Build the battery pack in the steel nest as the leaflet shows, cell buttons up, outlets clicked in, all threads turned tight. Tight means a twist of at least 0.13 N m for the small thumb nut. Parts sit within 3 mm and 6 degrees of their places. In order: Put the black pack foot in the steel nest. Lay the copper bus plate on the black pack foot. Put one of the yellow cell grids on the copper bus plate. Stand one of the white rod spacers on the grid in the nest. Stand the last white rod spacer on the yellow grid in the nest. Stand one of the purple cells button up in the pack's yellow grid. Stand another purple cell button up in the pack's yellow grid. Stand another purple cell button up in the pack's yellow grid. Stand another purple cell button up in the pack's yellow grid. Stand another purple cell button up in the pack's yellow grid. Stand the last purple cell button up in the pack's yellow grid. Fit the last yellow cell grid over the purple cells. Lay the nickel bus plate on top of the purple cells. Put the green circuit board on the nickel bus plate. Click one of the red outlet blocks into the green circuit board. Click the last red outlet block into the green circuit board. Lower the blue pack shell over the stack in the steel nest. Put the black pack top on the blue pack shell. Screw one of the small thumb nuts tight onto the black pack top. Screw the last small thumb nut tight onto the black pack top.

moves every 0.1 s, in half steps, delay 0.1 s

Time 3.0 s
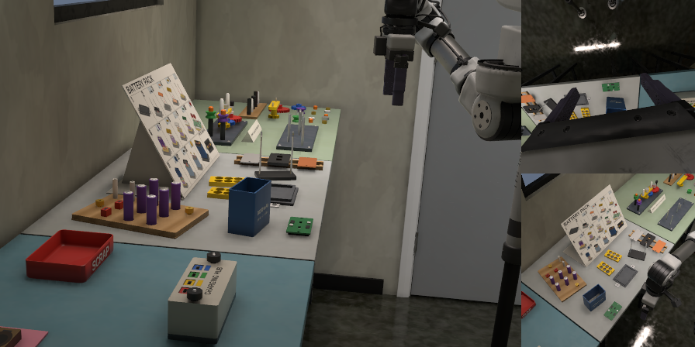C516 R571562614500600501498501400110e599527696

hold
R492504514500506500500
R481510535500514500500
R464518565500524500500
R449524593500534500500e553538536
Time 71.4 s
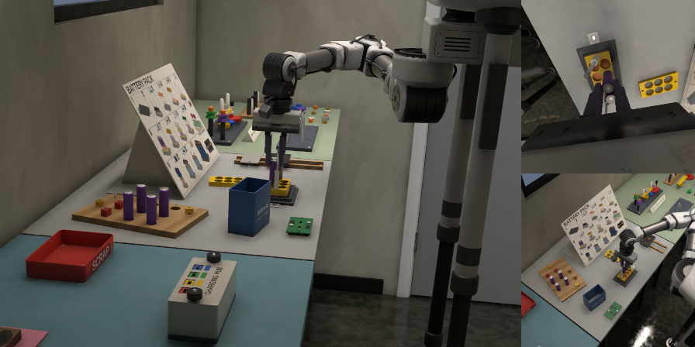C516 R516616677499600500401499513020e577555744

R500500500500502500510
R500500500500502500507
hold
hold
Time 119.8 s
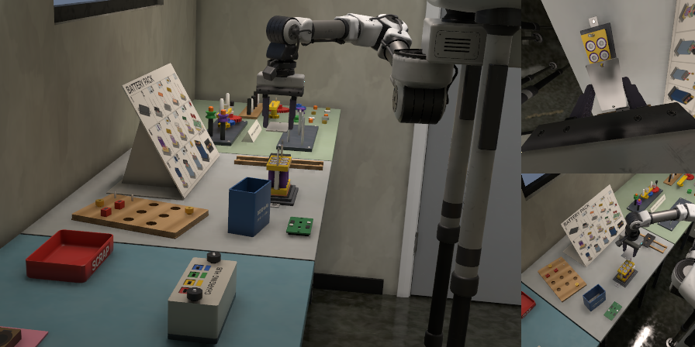C516 R518595684500600501401499514050e587540742

R506512476
R500514491
hold
hold
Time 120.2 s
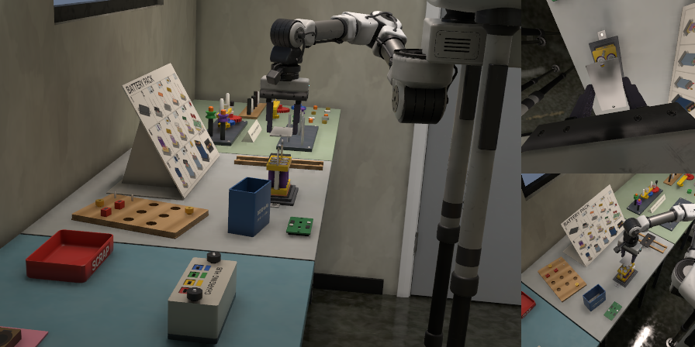C516 R520596678500600500401500514050e584539741

R500500500
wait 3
R498508492
R496518486
R497526489499500502500
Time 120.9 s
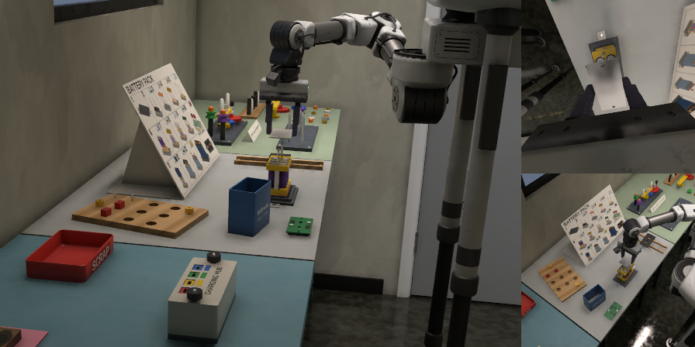C516 R519597677500600500401500514050e583539741

R498526495
R501526498
R500524500
R500522500
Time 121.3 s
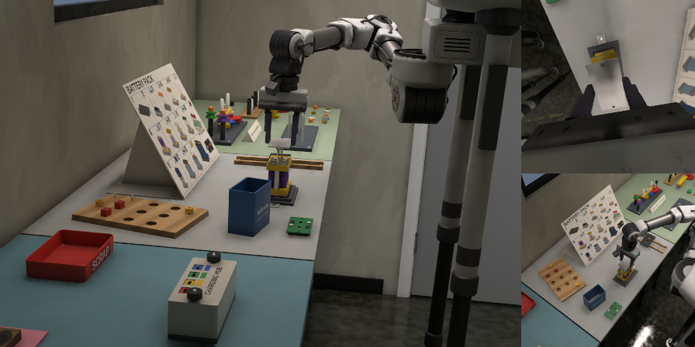C516 R519603676499600499401499514050e581541742

R500518500
R500510500
hold
hold
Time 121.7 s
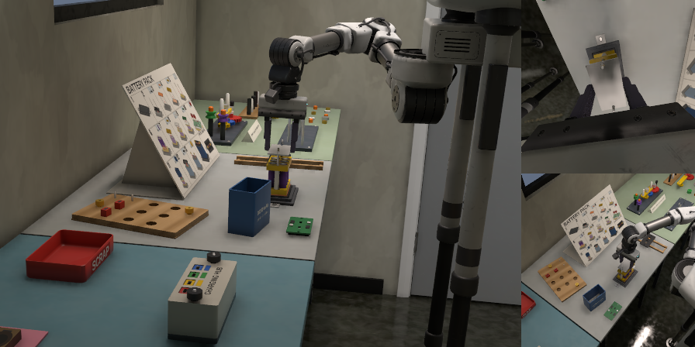C516 R519607676499600499401499514050e581543742

R500514500
R500528500
R500532500
R500524500
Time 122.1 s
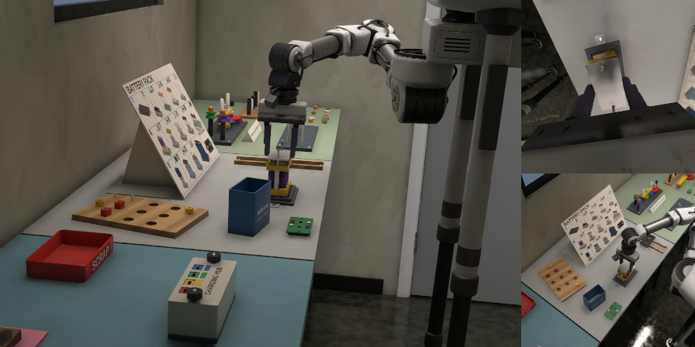C516 R519611676499600499401499514050e580544742

R500514500
hold
hold
R500502500500500500512
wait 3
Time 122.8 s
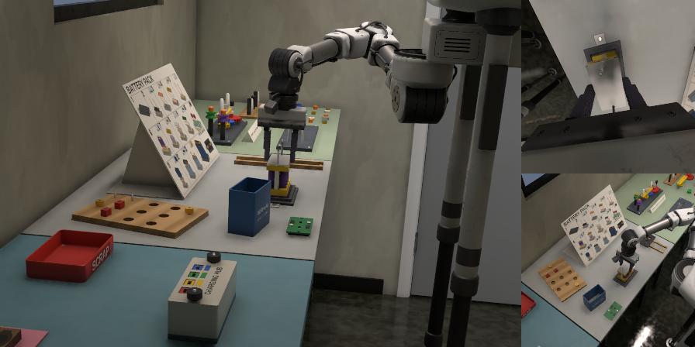C516 R519613676499600499401499514050e580545742

hold
hold
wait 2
R500474500
R497446496
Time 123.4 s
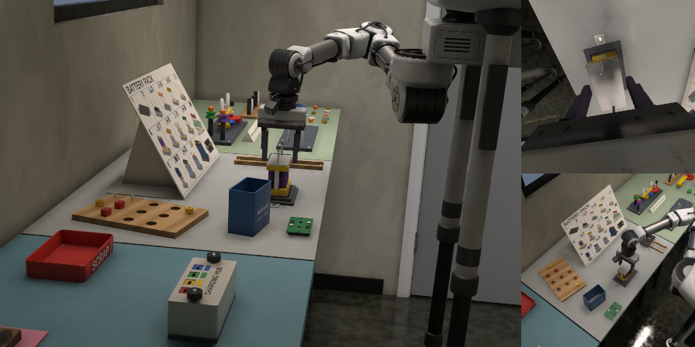C516 R519613676499600499401499514062e580545743

R490420476
R481414451
R485428412e408478468
R497454382501500498506e384488461
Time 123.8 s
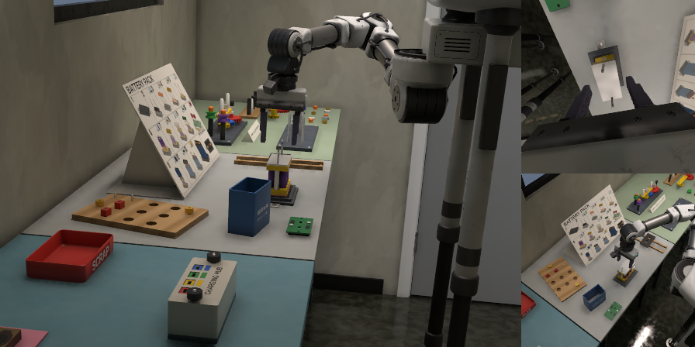C516 R517599671499600500401499514062e576538740

R510480366e372492446
R520498365e372496434
R530524368e379500426
R534548377498500499500e379524422
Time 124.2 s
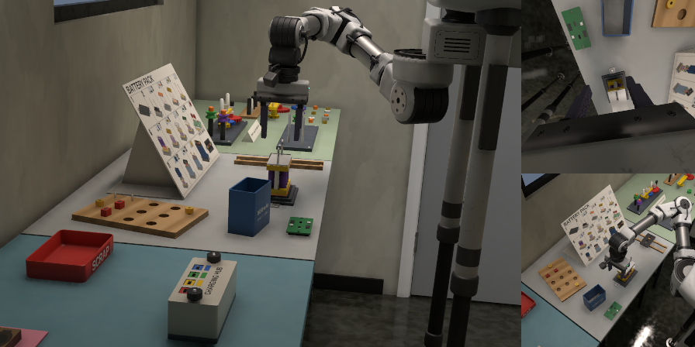C516 R518593646499600501401499514062e552536729

R535576396e393540425
R534598418
R532606447
R526598469
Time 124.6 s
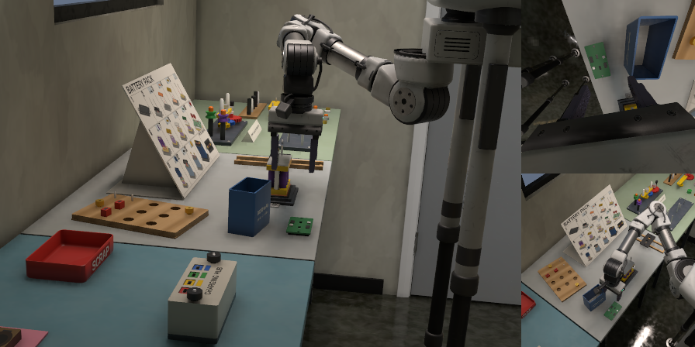C516 R525607624500600500401500514068e530542713

R517578486
R511558497
R506536501
R504522500
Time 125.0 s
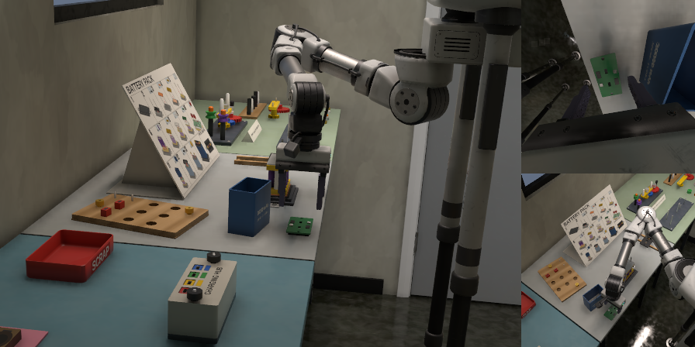C516 R529624619500600500401500514068e523547708

hold
hold
hold
hold
hold
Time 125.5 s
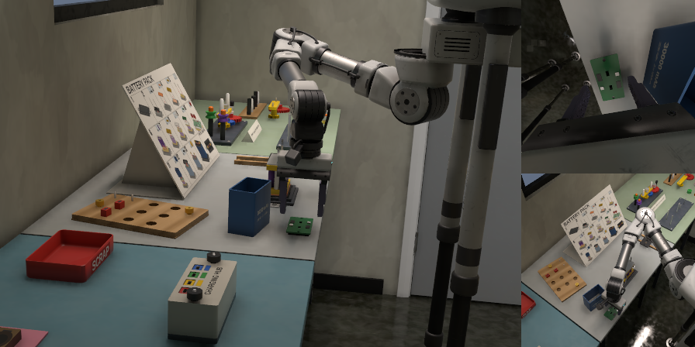C516 R530627619500600500401500514068e523549707

R498518499
R496536498
R496542498501500498500
R498534499
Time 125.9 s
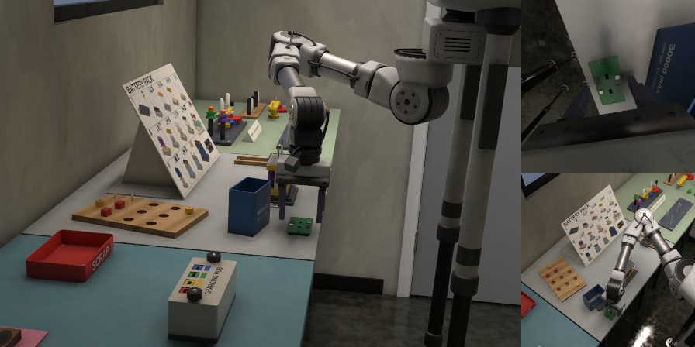C516 R529631619500600500401500514068e522550707

R500520500
hold
hold
R500500500500500500473
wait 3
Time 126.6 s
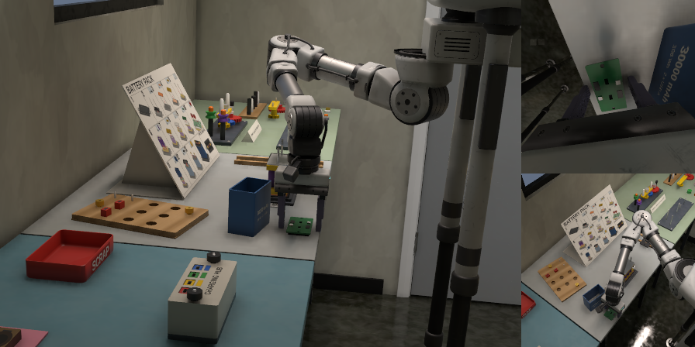C516 R529635619500600500401500514068e521553706

hold
hold
hold
hold
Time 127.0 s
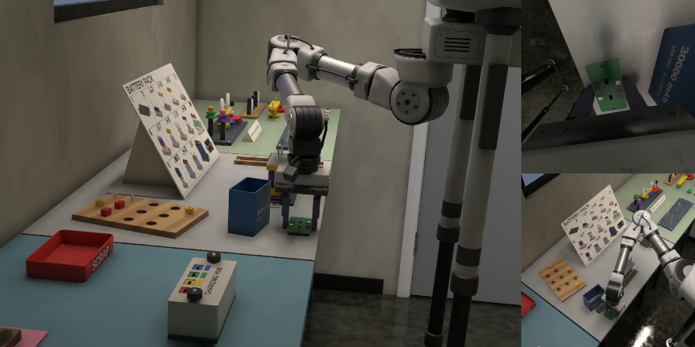C516 R529635619500600500401500514050e521553706

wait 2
R497476501
R492448502
R484416512
R476396523
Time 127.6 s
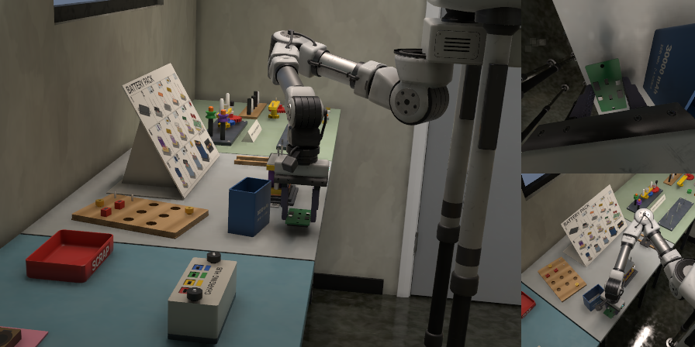C516 R528628620500600500401500514050e522550707

R471388544500500500500e557460554
R470394563e569474565
R469408586
R470424600
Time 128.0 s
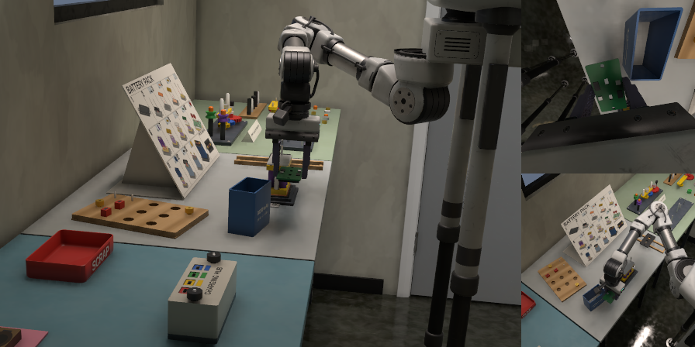C516 R522606629500600500401500514050e533542717

R475440612
R477454620
R482468627
R490480627
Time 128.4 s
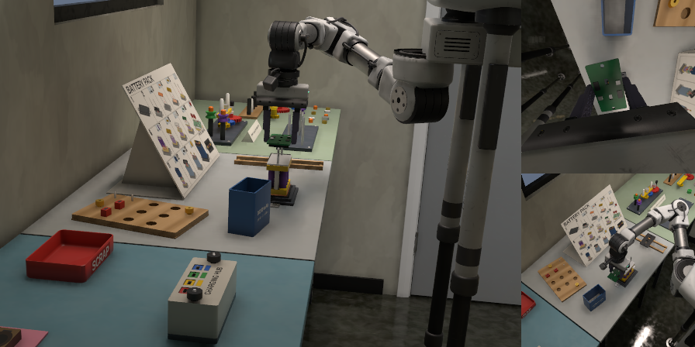C516 R517594653500600500401500514050e553543732

R499494614
R506506592
R514514562
R518520537
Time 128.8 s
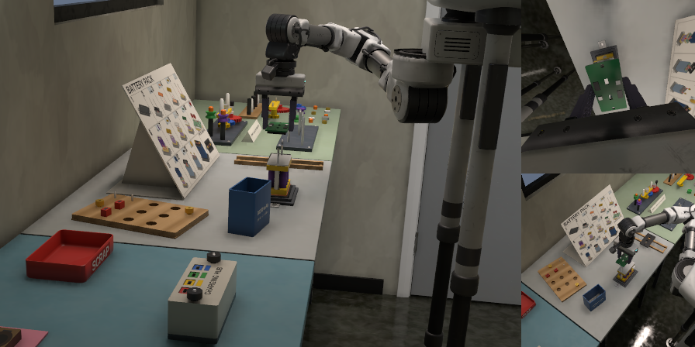C516 R517593674500600500401500514050e572550742

R514520517
R504516505
R500508500
hold
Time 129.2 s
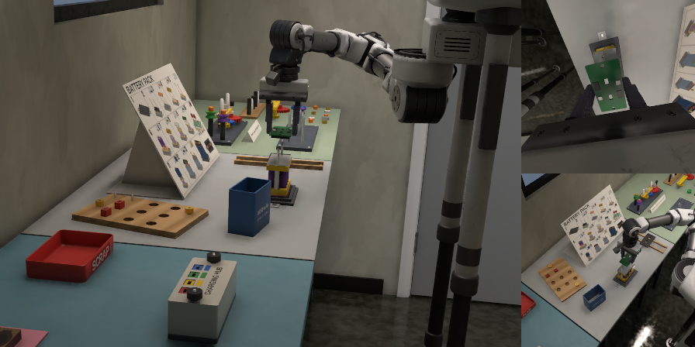C516 R519597677500600500401500514050e578553744

R500500500
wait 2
R498512495
R497526489
R496532491
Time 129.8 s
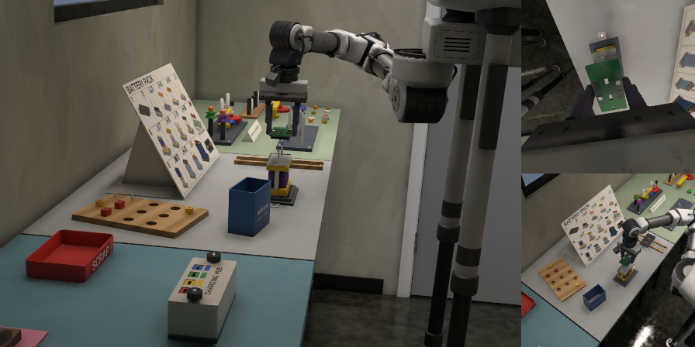C516 R519598677500600500401500514050e578553744

R497528496499500502500
R501526498
R502524501
R500524500
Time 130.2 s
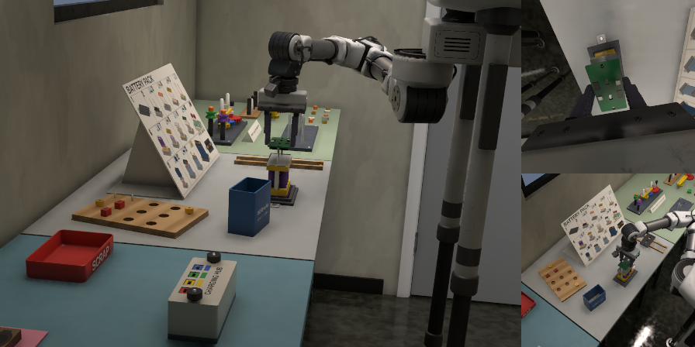C516 R519604676500600500401500514050e577556744

R500520500
R500512500
hold
hold
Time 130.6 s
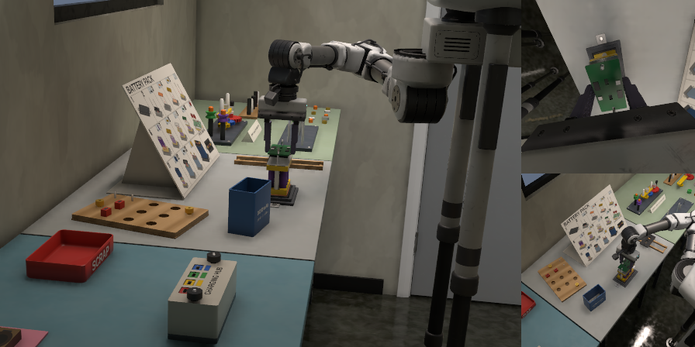C516 R519608676500600500401500514050e577558744

hold
R500512500
R500524500
R500522500
hold
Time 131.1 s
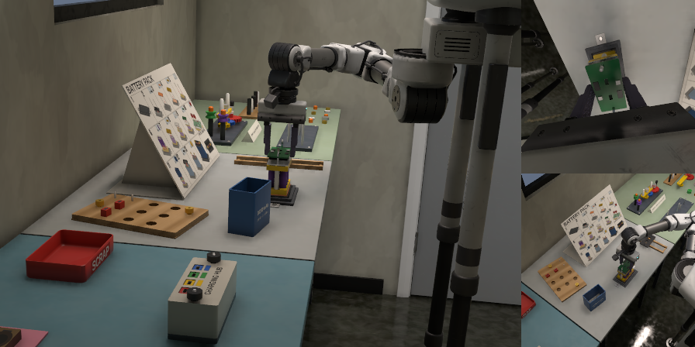C516 R519610676500600500401500514050e577560745

hold
R500502500500500500512
hold
hold
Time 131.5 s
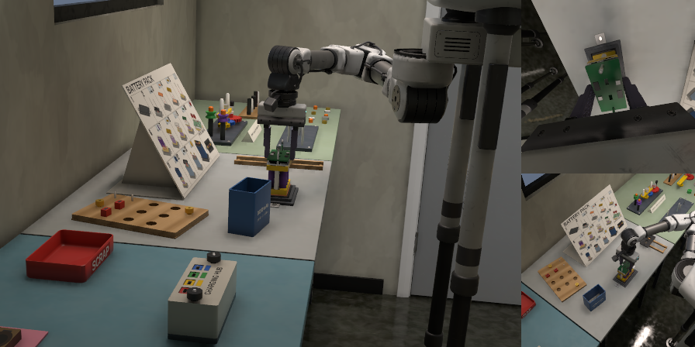C516 R519611676500600500401500514051e577560745

hold
hold
hold
R500476500
R496452498
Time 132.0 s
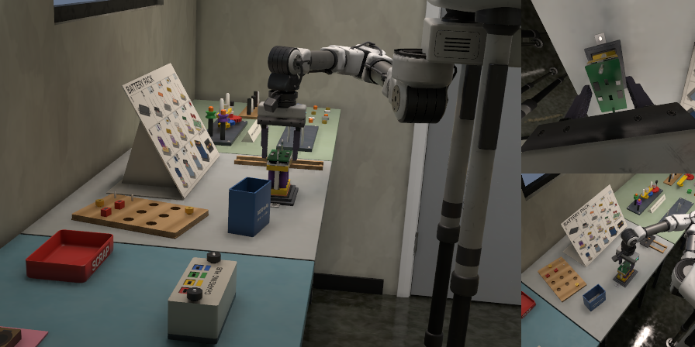C516 R519611676500600500401500514062e577560745

R475436488500502500500
R447438475500504500500
R415464460500506500500
R393494450500508500466
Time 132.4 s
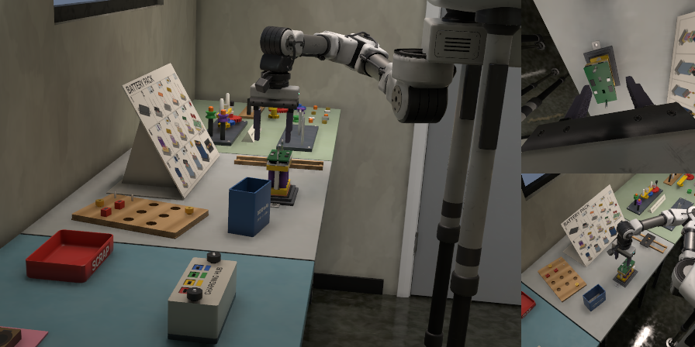C516 R512599673500600500401500516062e571553742

R384516445500508500500
R382522444500508500500
R382526444499508502500
R383530447501508503500
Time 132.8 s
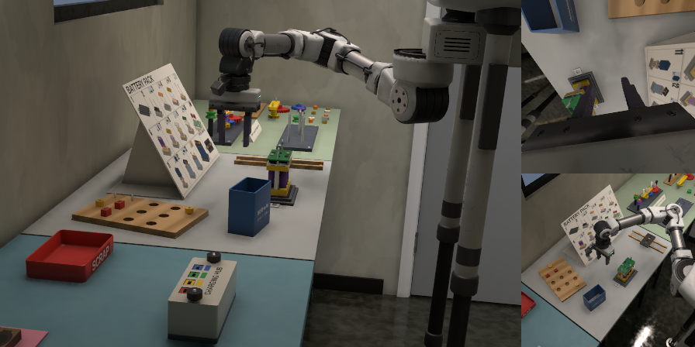C516 R488602661501600500402501521039e548551732

R383534447501508503500
R383536447499508502500
R383536447499508502500
R385538448499508502500
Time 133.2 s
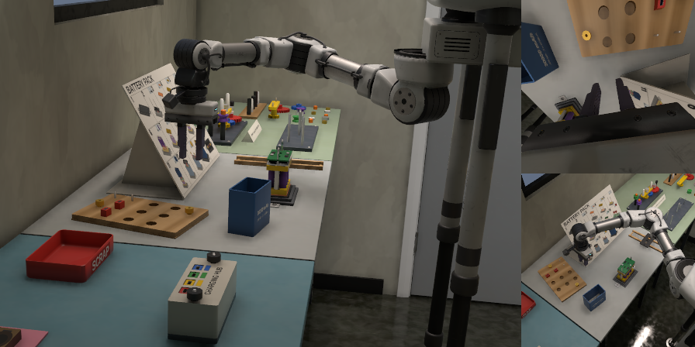C516 R465608650501600500404501527028e529553717

R387542449501508503500
R388544450502508501500
R402542455501508503500
R420538463499506502500
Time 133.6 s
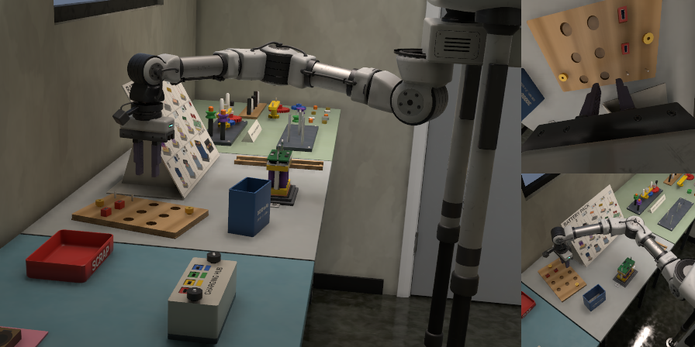C516 R442616640501600500405501532028e515558697

R443530475501504503500
R460526485
R475520491501502503500
R486516497
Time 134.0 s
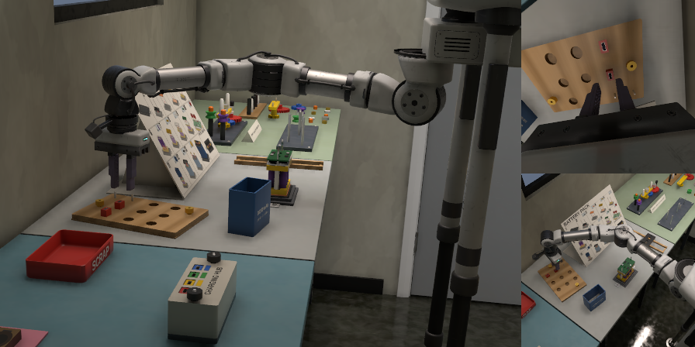C516 R431622635500600500406500535028e508562682

R494508499
R498504499500500500500
hold
hold
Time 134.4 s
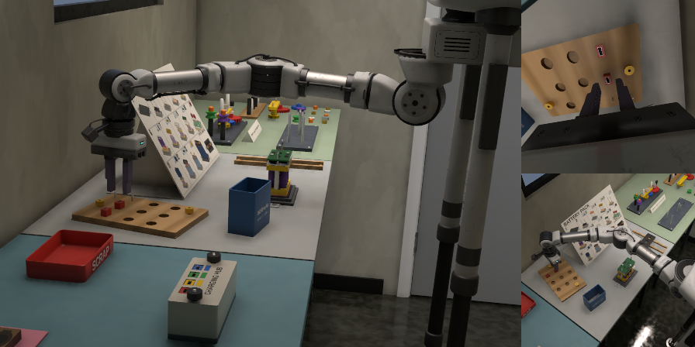C516 R430623634500600500406500535028e508563680

hold
R500518500
R500534500
R500540500
R500532500
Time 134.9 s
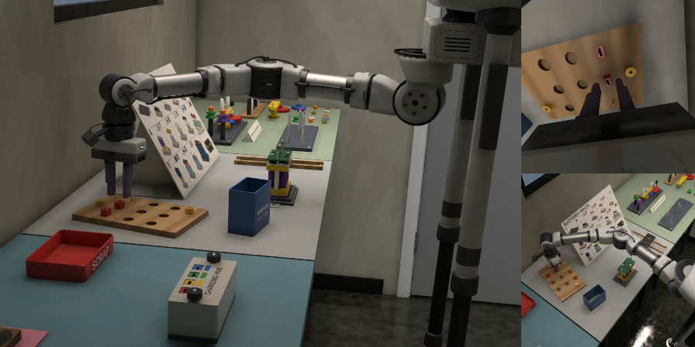C516 R430627634500600500406500535028e508565680

R500520500
hold
hold
R501498498500502500479
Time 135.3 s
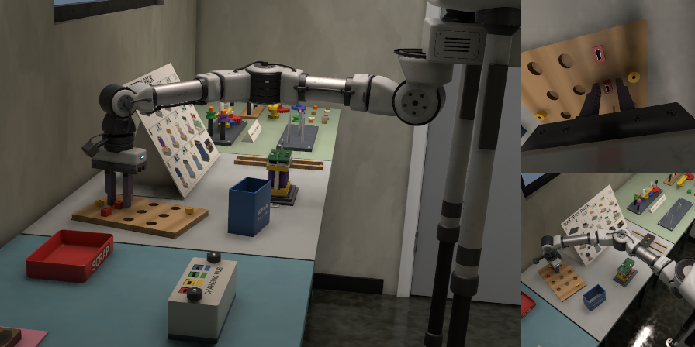C516 R430631634500600500406500535028e507567680

hold
R500500500500500500500
hold
hold
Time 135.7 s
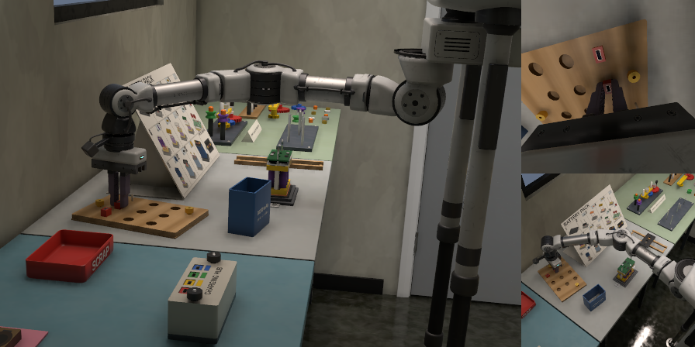C516 R430631634500600500407500535013e507567680

hold
R500500500
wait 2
R502478501
R510456503
R537436516500498500500
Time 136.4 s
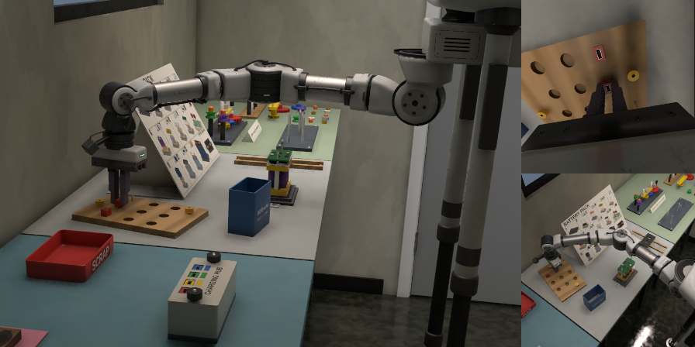C516 R430628634500600500407500536013e507566680

R569436531500494500500
R594440545500492500500e547470606
R606446547499492497500
R611454547499492497500
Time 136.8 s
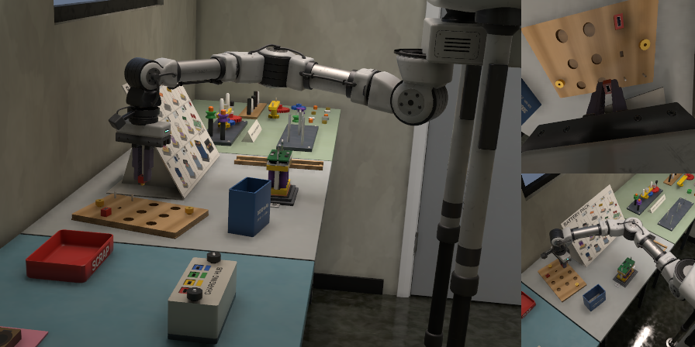C516 R445616641499600500405499532013e514559695

R613458548499492497500
R613462551499492497500
R615464552501492498500
R616466550501492498500
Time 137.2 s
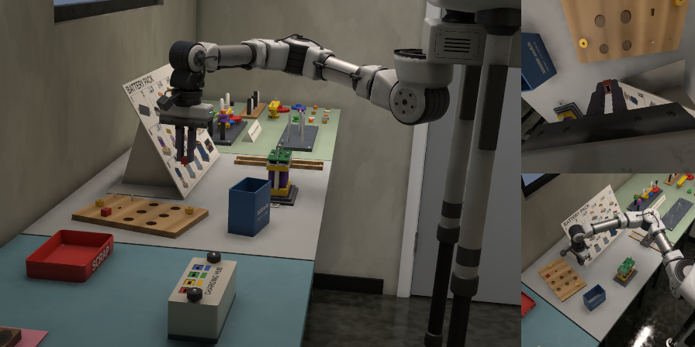C516 R467607651499600500404499526013e527554715

R616468550501492498500
R615472552499492497500
R615476552499492497500
R618480551499492497500
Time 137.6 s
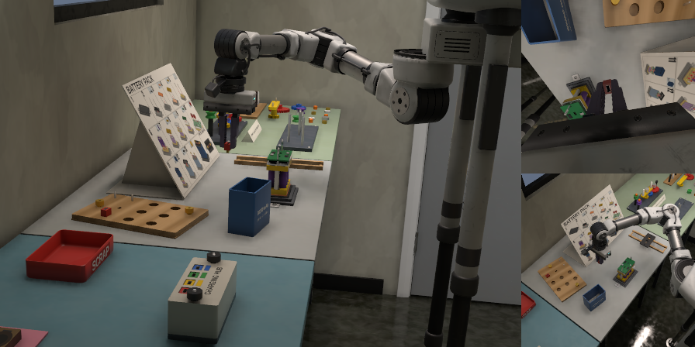C516 R491601661499600500402499521013e545550730

R614484549501492498500e604510553
R601492544501492498500
R581502535501494498500
R555514524
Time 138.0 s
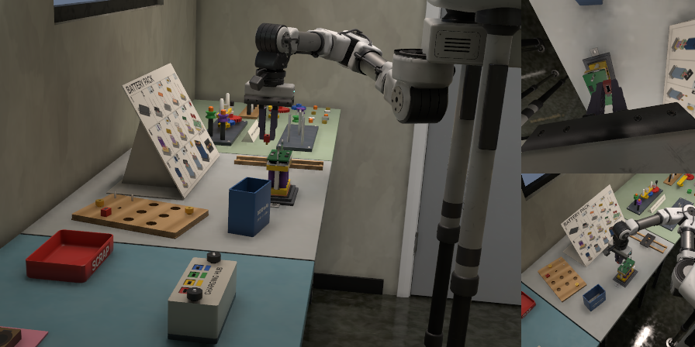C516 R513598671499600500401499515013e565552740

R533522514498498499500
R515522506
R504518502
hold
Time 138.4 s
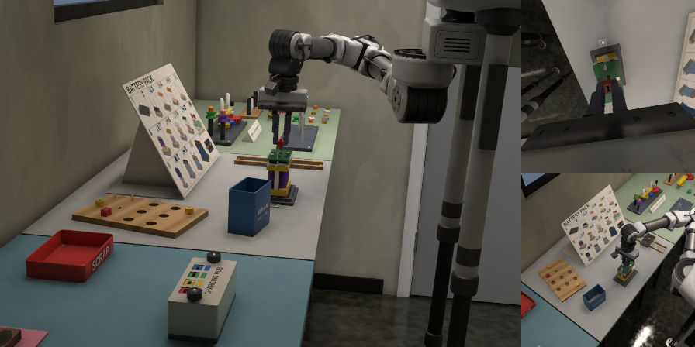C516 R519602673500600500401500514013e574555743

hold
hold
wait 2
R498508499
R496516498
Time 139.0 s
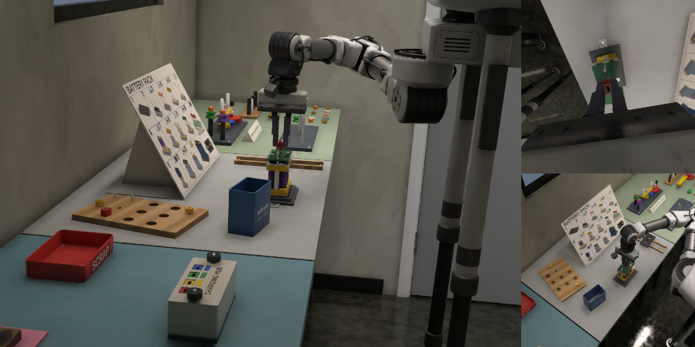C516 R519603673500600500401500514013e574556743

R499518497
R500514500
R500512500
R500512500
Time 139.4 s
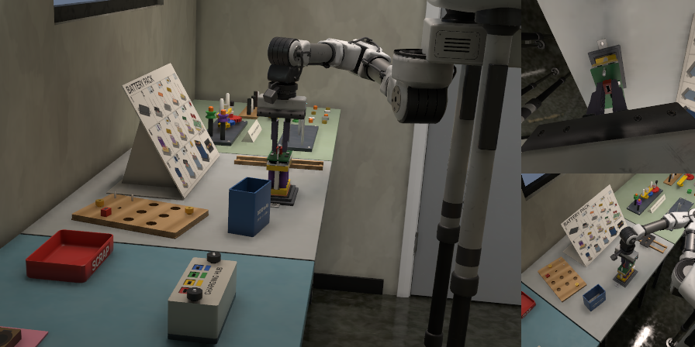C516 R518606673500600500401500514013e574557744

hold
hold
hold
R500508500
R500514500
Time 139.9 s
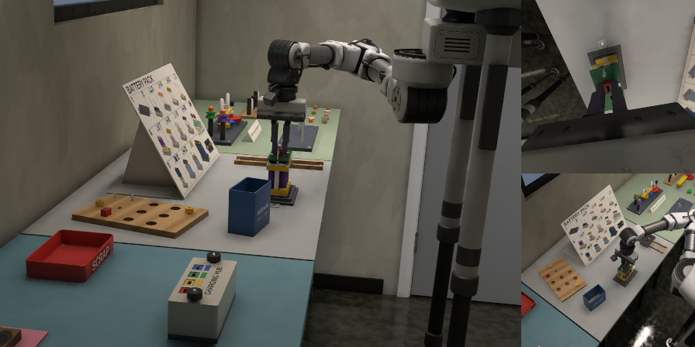C516 R518608673500600500401500514013e574558744

R500518500
R500520500
R500520500
R500518500
R500510500
R500500500
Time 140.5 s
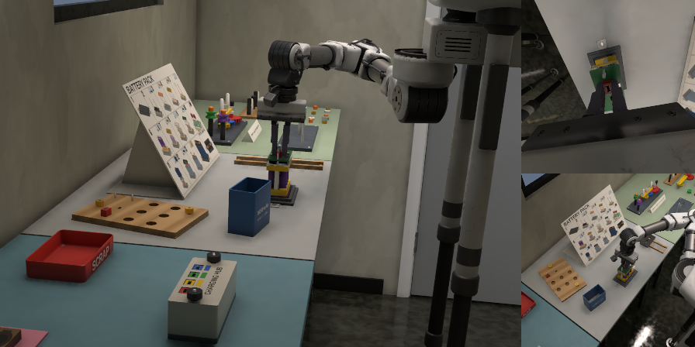C516 R518608673499600500401499514013e574558744

R500494500
R500490500
R500490500
hold
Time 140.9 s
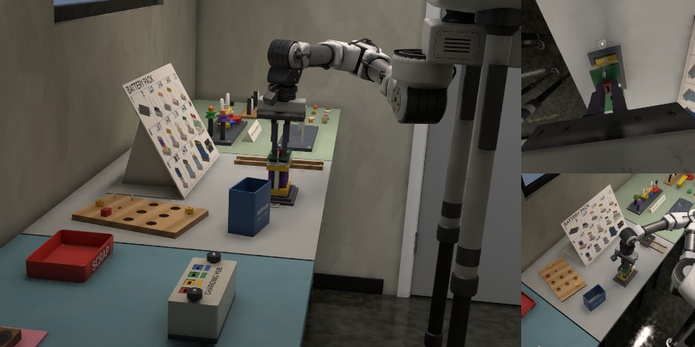C516 R518607673500600500401500514013e574557744

hold
hold
hold
R500506500
R500510500
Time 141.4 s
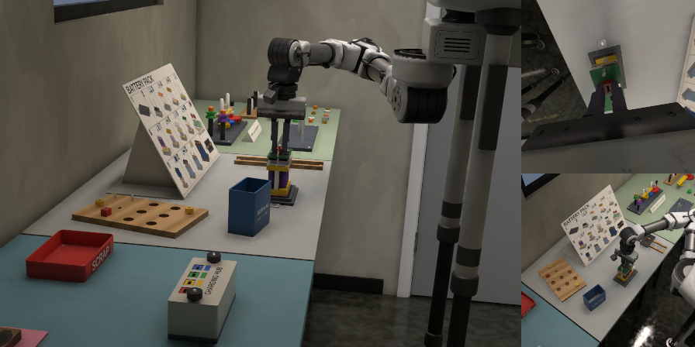C516 R518606673500600500401500514013e574557744

R500508500
hold
hold
R500500500500500500511
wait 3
